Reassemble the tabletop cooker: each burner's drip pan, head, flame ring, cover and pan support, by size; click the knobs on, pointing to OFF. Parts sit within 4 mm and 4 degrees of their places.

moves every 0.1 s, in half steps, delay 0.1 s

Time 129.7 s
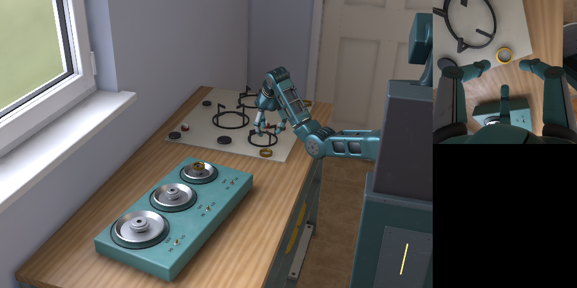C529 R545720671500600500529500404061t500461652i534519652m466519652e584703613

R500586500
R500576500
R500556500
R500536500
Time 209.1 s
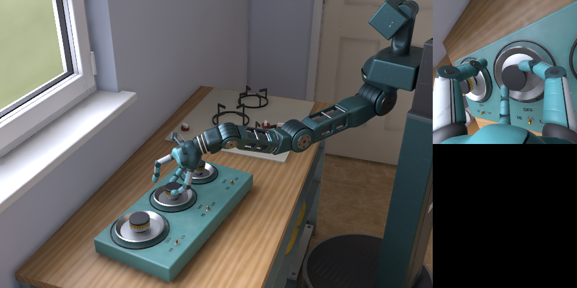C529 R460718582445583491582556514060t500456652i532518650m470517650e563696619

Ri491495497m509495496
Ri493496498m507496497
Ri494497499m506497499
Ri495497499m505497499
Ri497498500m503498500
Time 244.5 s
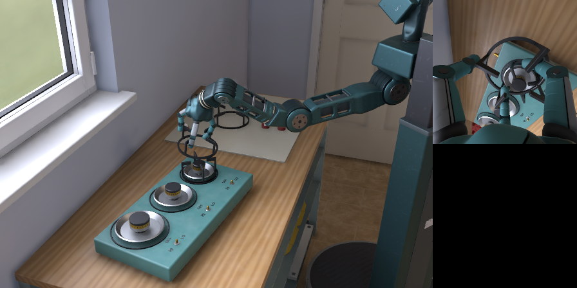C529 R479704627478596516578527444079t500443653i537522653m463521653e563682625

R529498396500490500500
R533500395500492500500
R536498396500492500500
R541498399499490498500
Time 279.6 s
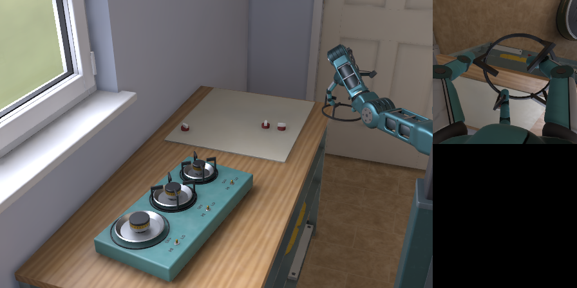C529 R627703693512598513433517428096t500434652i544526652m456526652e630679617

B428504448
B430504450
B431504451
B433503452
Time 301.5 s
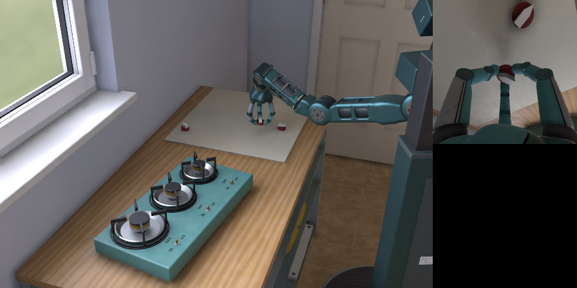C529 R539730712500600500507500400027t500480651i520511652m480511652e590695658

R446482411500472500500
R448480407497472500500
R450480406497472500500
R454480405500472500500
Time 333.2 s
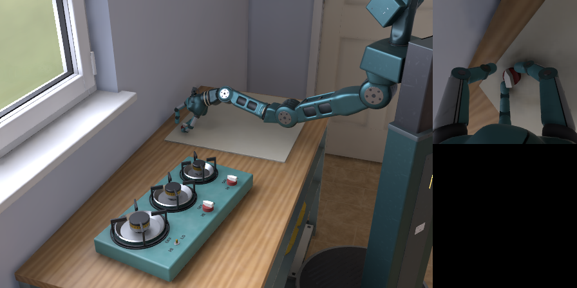C529 R463739723445583513581556481036t500475651i524514651m477513652e566705680

R500502500
Rt500501500
hold
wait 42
R500474500
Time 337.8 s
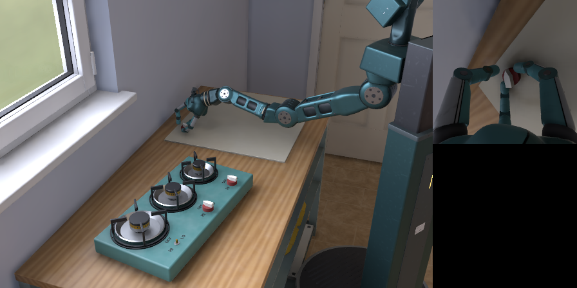C529 R463739723446583513581556481032t500480650i524514651m477513652e566705680

R504448499500498500500
R531442492500486500500
R564452483500470500500
R579458480500462500500
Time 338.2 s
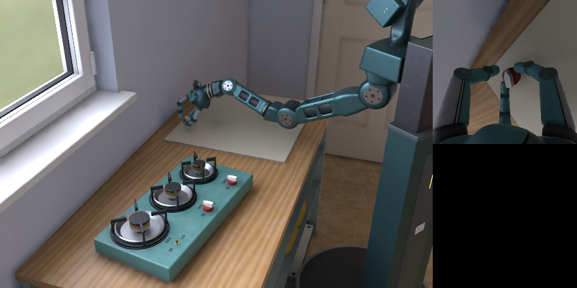C529 R470729721445583507582556490032t500480650i524514652m478513652e569710681

R582460478498460501500
R582460478498460501500
R582460478499460498500
R582458478499460498500
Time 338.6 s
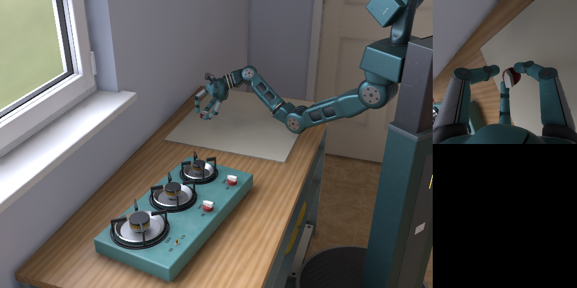C529 R488720715445583491581556515032t500480650i524514652m478513652e578715687

R582458478499460498500
R581460479499462498500
R576460480499462498500
R559468482497470500500
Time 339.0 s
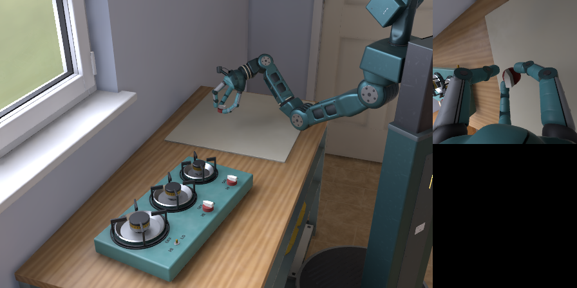C529 R506711710450583476574556537032t500480650i524514652m478513652e583714693

R541478488498480501500
R521490495499488498500
hold
hold
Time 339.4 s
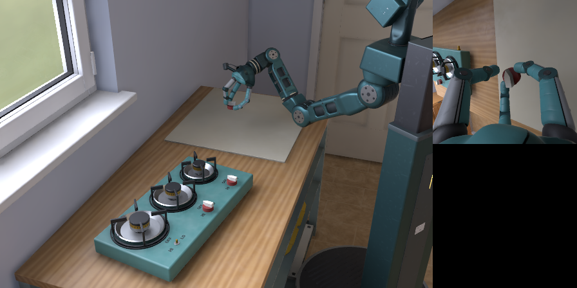C529 R511708708453583471571556544032t500480650i524514652m478513652e584713695

hold
hold
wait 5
R494512495
R485530489
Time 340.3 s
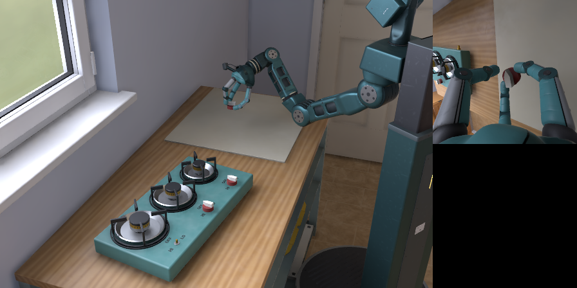C529 R511708708453583470571556544032t500480650i524514652m478513652e584713695

R473554483
R464572477
R461578476
R465574478
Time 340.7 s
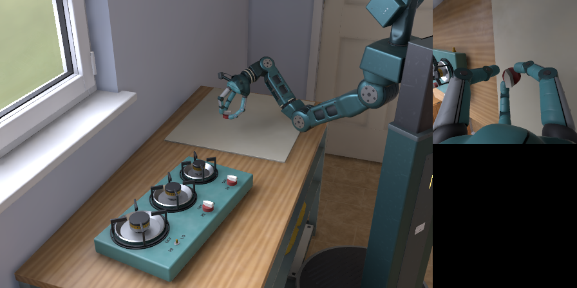C529 R504721704453583470571556544032t500480650i524514652m478513652e583719689

R479570488
R494566495
R500550500
R502530499
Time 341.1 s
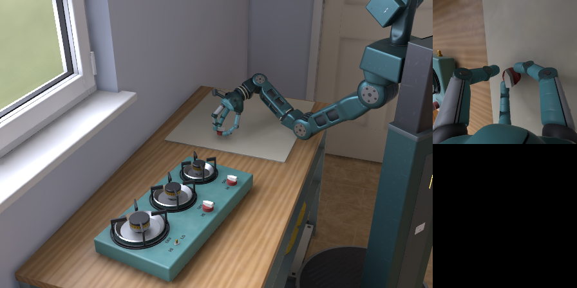C529 R501737701453583470571555544032t500480650i524514652m478513652e585724685

R500514500
hold
hold
hold
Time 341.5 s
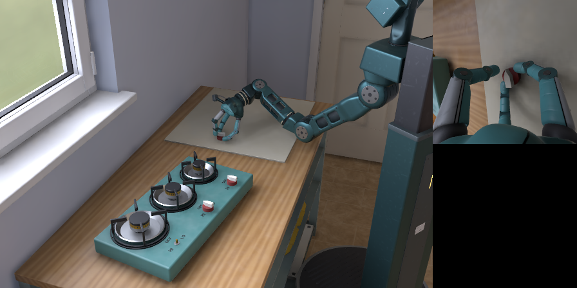C529 R501739702453583470571556544032t500480650i523514651m477513652e585724684

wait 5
R500500500t500498500i493496497m507496497
Rt500493502i499499499m501499499
R500498500t500487503i505503501m494503501
Rt500487502i507504501m493504501
Rt500492501i507504501m492504501
Ri506504501m493504500
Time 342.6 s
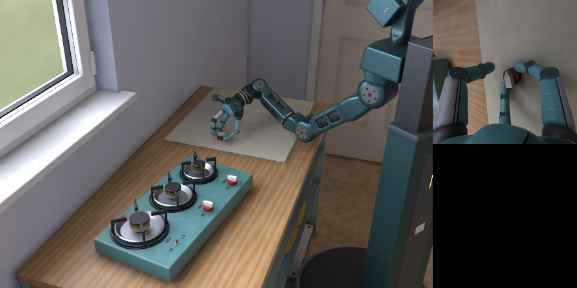C529 R501739702453583470571556544047t500467652i527516652m473515652e585724684

Ri505503501
Ri505503501m495503501
R500500500
R501496502
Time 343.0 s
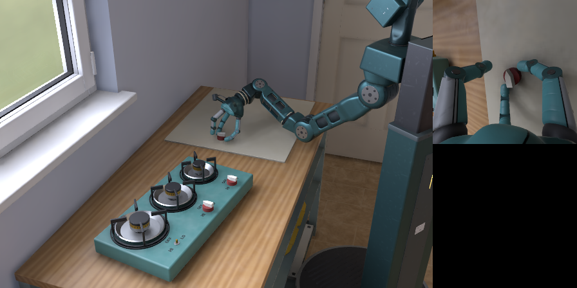C529 R501739701453583470570556544053t500465652i530517652m469518652e585724684

R501486502
R498468501i502501501
R500452500502502499500i498499500m502499500
R500450500506506488500i497498500m503498500
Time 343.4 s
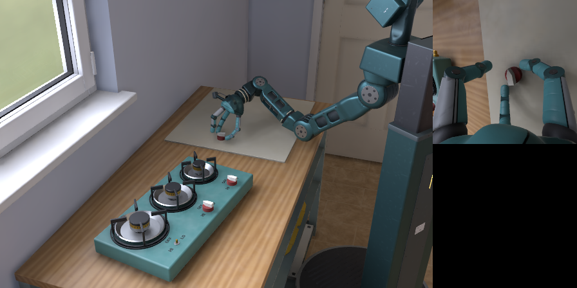C529 R501734702453583471571555544058t500465652i534519653m467519653e584722686

R500454500511512475500
R499454498515514469500
R502456499514516468500
R502456499515516467500
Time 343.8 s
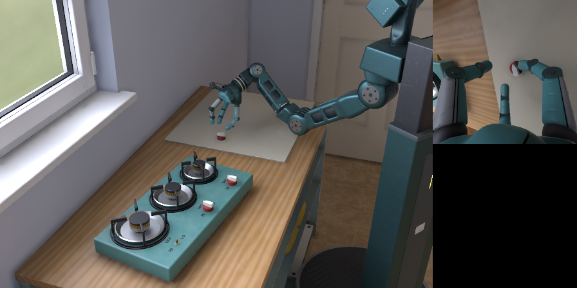C529 R501724702467593482583538541054t500465652i531518653m469518653e576714686

R500454500515514467500
R500456500515514469500
R500460500515514469500
R500468500512512476500
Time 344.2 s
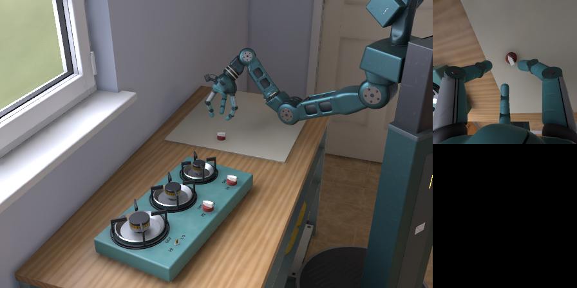C529 R502714702489599495594512533054t500465652i531518653m470518653e565701684

R500478500508508484500
R500490500
R500496500
hold
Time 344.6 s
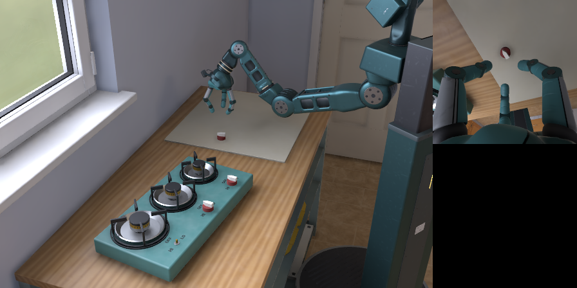C529 R502710703500600500596500529054t500465652i531518653m470518653e562696682

hold
R500518500t500503500i497498500m503498500
R500542500t500504499i494497498m506497498
R500572500t500512496i484491494m516491494
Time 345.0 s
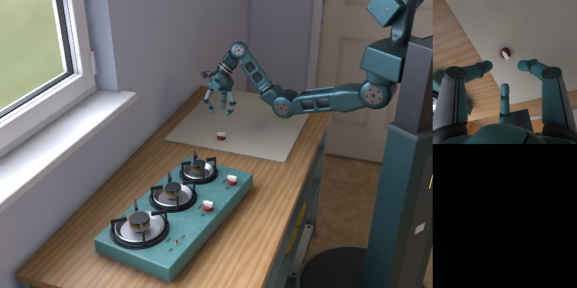C529 R502715703499600500596501529048t500468652i528516653m472516652e563699682

R501592502502500499500t500501500i499500500m501500500
R501600502m496502502
R500592500500500500500
R502568499t500498501
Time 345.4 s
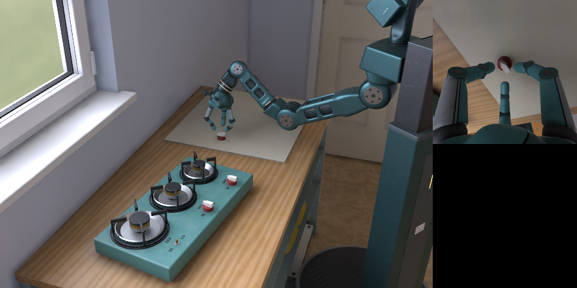C529 R502735703500600500596500529044t500469652i526515652m474515652e568711679

R502540499
R500518500
R500506500
hold
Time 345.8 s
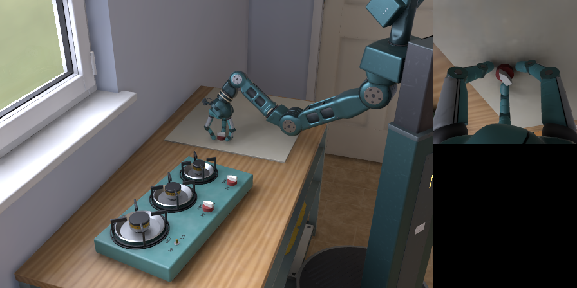C529 R502741703500600500596500529046t500468652i527516652m473516652e570713678

hold
Rt500503500i498499500m502499500
Rt500508500i493496500m507496500
Rt500512500i490494500m510494500
Rt500512500i489494500m511494500
Rt500509500m511494500
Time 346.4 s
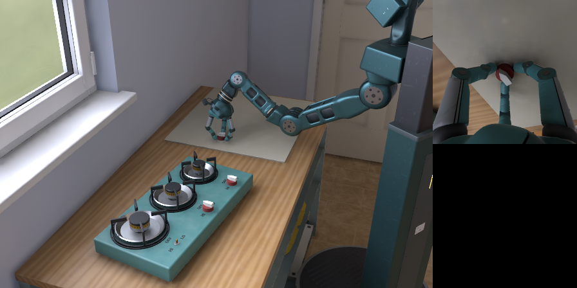C529 R503741703500600500596500529031t500477653i521512653m479512653e570713678

Rt500506497i492496496m507496496
Rt500516491i480488487m519489488
Rt500525485i469482478m530483479
R500498500t500527484i467481476m531482477
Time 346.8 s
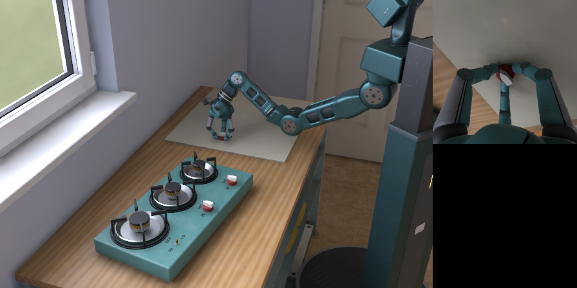C529 R502741703500600500596500529028t500478653i520512653m481511652e570713678

R500474500t500526485i468481477m530483478
R498442501m530483479
R498416501
R500402497t500521490i474484484m523487486
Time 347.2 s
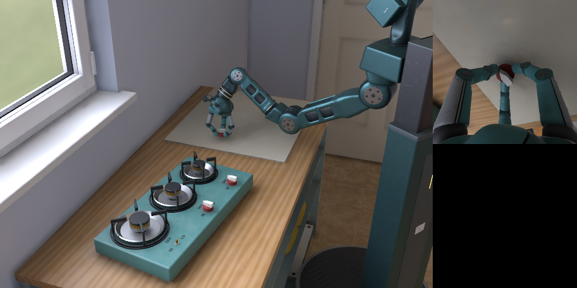C529 R502732703500600500596500529027t500479652i520512652m482511651e567708679

R495400486t500519491i476486486m521488488
R486408471499498498500
R474440443499490498500
R463474414500486500500
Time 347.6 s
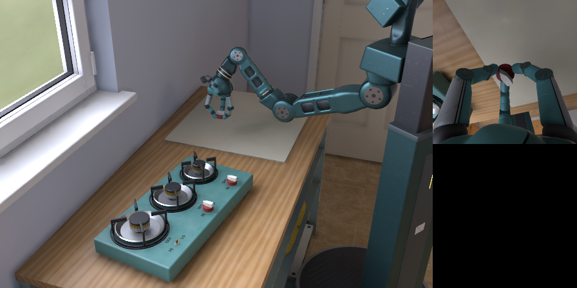C529 R500712698500600500595500530028t500479652i520512652m481511652e560696678

R458494400500486500500
R456498398500486500500
R460500400500484500500
R465500400500484500500
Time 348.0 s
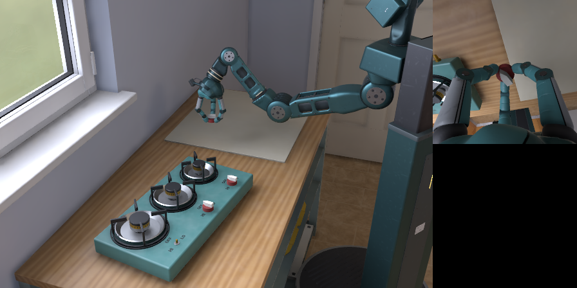C529 R491710676500600500591499541028t500479652i520512652m481511652e554694666

R470500396500486500500
R474500395498486501500
R479498395500486503500
R483498394500486500500i476485485m521488488
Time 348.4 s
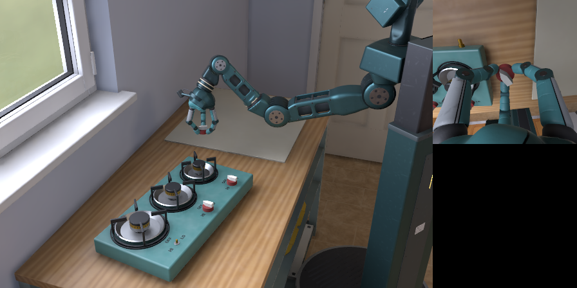C529 R484710654500600500586500551028t500479652i520512652m481511652e551693653

R487500393500486500500i476485485
R492500393498486501500i476485485
R495500393498486501500i476485485
R499498392500486500500i476485485
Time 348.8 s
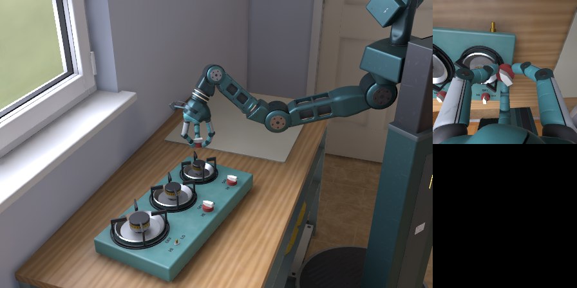C529 R481710630500600500580500560028t500479652i520512652m481511652e549690639

R505498393500488500500i477484485
R509500393498488501500i477484485
R513500392498486501500i477484485
R516500395500486500500i477484485
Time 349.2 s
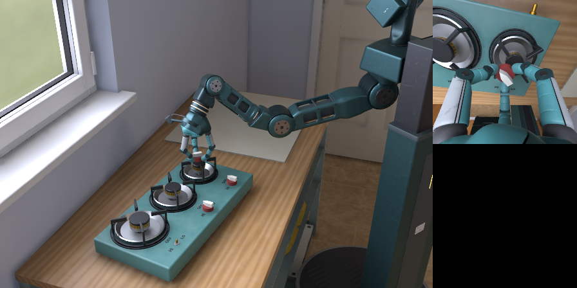C529 R483710606500600500573500568028t500479652i520512652m481511652e550688626

R521498396500486500500i477484485
R526498395498486501500i477484485m521489488
R530500397498488501500i477484485
R532500398500488500500i477484485
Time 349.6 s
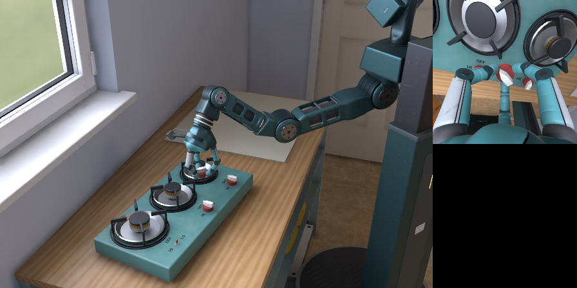C529 R487710582500600500566500575028t500479652i520512652m481511652e553686613

R538500399500486500500i477484485
R541498399498486501500i477484485
R542500401498488501500i477484485
R539500408500488500500i477484485
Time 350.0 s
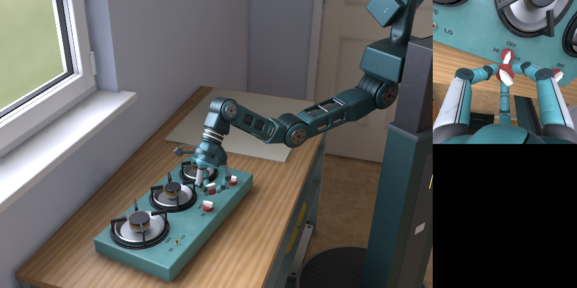C529 R496710560500600500558500582028t500479652i520512652m481511652e558682600

R531498426500490500500i477484485
R521498450498494501500i477484485
R511500475498496501500t501521489i475483484m522488487
Ri475483484m522488487
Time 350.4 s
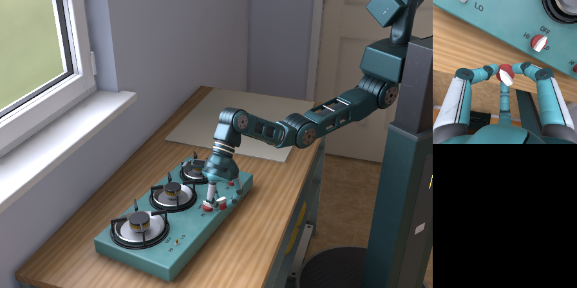C529 R502710545500600500552500585028t500479652i520512652m481511652e561678594

Ri476483484m522488487
Ri476483484m522488487
Ri476482484m522488487
Ri476482484m522488487 B497500496
Ri476482484m522488487 B491500489
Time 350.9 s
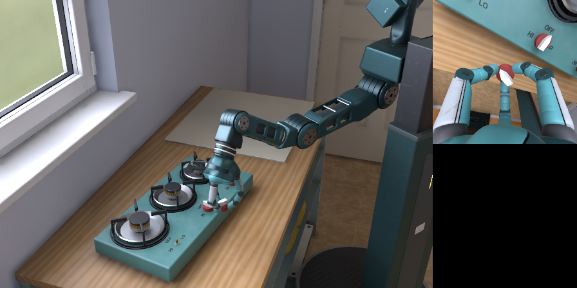C529 R502710545500600500552500585028t500479652i520512652m481511652e562679594

Ri476482484 B485500481
Ri476482484 B478500474
R500498500t501520489i476482484 B472501466
Rt501521489i476482484 B467501459
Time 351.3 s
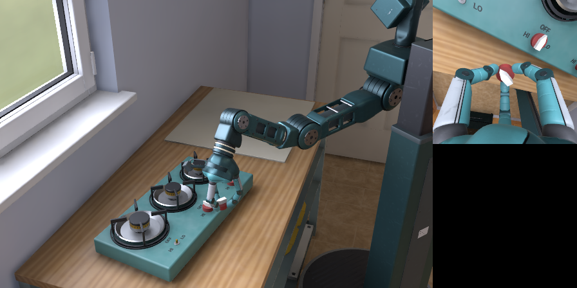C529 R501710548500600500557500582028t500479652i520512652m481511652e564679593

Rt501521490i476482484m522488488 B461502454
Rt501521490i476482484m522488488 B456502447
R502500499t501520490i476482484m522488488 B452503442
Rt501521490i476482484m522488488 B448503438
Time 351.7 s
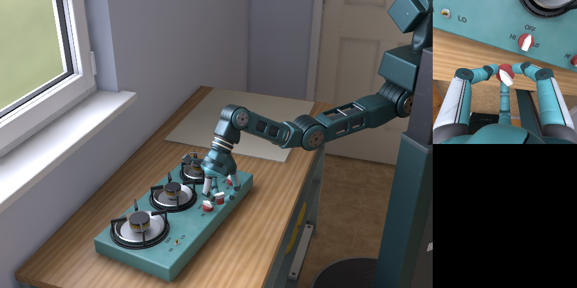C529 R499710555500600500569500572028t500479652i520512652m481511652e569679589

Rt501521490i476482484m522488488 B443503433
Rt501521490i476482484m522488488 B440504429
R500500500t501521490i476482484m522488488 B437505424
R500500500500502500500t501521490i476482484m522488488 B435505423
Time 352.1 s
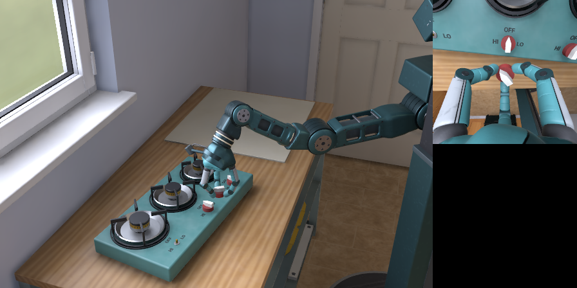C529 R500710565500600500583500556028t500479652i520512652m481511652e575679583

Rt501521490i476482484m522488488 B433505422
Rt501521490i476482484m522488488 B432505420
Rt501521490i476482484m522488488 B432505418
Rt501521490i476482484m522488488 B432506419
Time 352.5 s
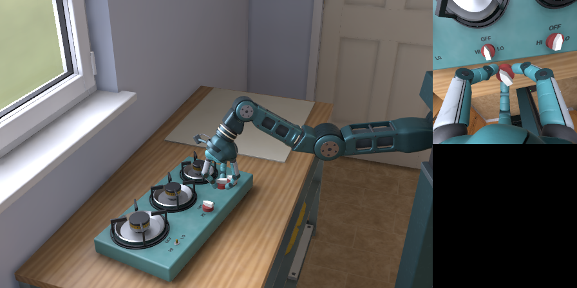C529 R503710575500600500594500533028t500479652i520512652m481511652e580679574

Rt501521490i476481484m522488488 B433506420
Rt501521490i476481484m522488488 B434505423
Rt501521490i476481484m522488488 B436505426
Rt501521490i476481484m522489488 B438505427
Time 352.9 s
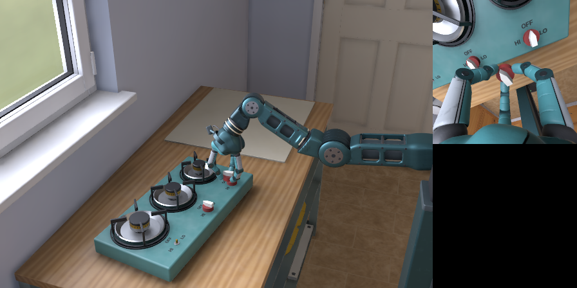C529 R508710584500600500600500508028t500479652i520511652m481511652e583679565

Rt501521489i476481483m522489488 B441505431
Rt501521489i476481483m522489488 B445504435
Rt501521489i476481483m522489488 B450504441
Rt501521489i476481483m522489488 B454503446
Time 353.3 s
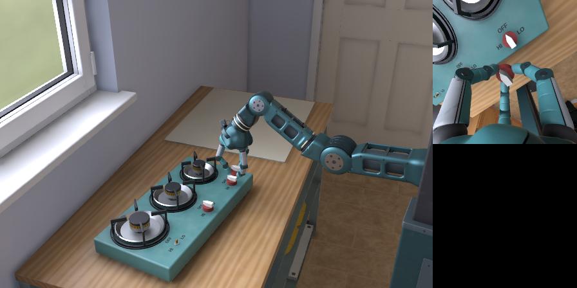C529 R514710591500600500599500487028t500479652i520511652m481511652e584679556

Rt501521489i476481483m522489488 B458503453
R500500500t501521489i476481483m522489488 B463502458
Rt501521489i476481483m522489488 B469502465
R500500500t501521489i476481483m522489488 B475502472
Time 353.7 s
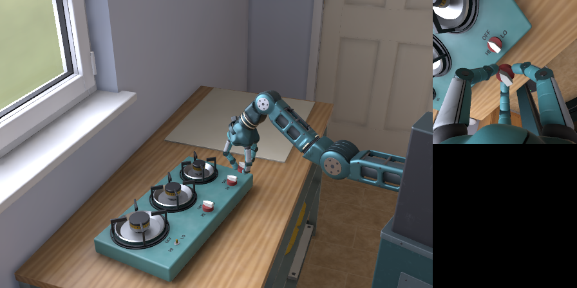C529 R520710595500600500596500472028t500479652i520511652m481511652e583679551

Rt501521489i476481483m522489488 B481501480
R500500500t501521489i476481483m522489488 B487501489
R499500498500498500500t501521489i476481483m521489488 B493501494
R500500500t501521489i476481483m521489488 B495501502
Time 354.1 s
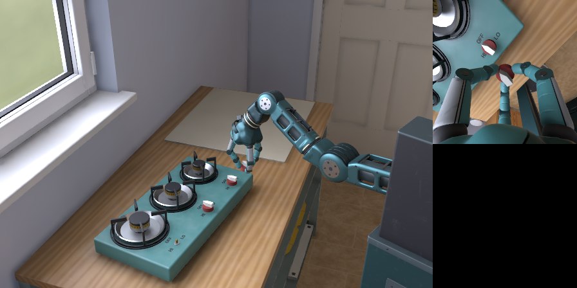C529 R521710596500600500594500467028t500479652i520511652m481511652e582679548

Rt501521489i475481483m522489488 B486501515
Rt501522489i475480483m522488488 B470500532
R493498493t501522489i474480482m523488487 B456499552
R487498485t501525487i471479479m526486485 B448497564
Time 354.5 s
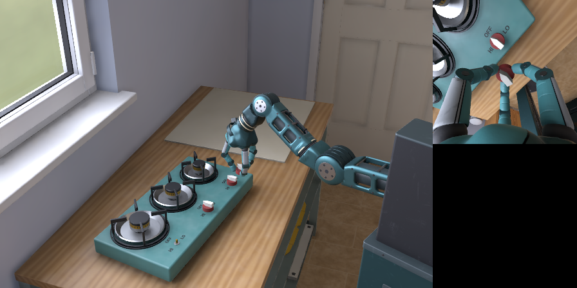C529 R510710585499600499596501472028t500479652i520511652m481511652e569679536

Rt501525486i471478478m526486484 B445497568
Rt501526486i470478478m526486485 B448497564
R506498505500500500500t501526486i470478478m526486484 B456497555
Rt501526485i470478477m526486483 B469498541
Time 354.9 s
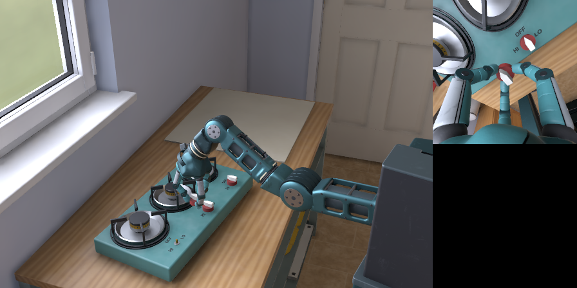C529 R476710543500600500599500489027t500478652i520512652m482510652e545678507

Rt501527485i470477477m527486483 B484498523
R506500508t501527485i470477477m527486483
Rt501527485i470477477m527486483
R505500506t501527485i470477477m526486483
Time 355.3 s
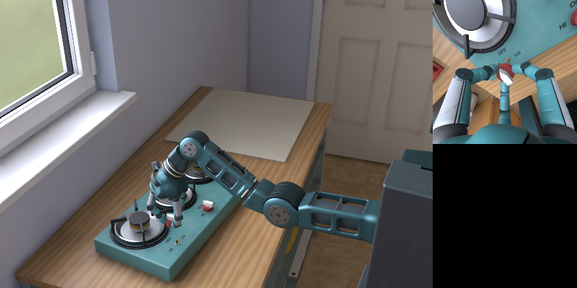C529 R468710530500600501600500496027t500479652i520512652m482510652e540678501

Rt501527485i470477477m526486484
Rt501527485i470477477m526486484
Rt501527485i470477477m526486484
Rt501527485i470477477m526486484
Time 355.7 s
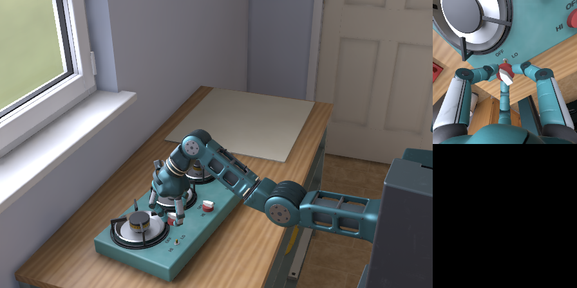C529 R469710530500600500600500495027t500479652i520512652m482510652e540678502

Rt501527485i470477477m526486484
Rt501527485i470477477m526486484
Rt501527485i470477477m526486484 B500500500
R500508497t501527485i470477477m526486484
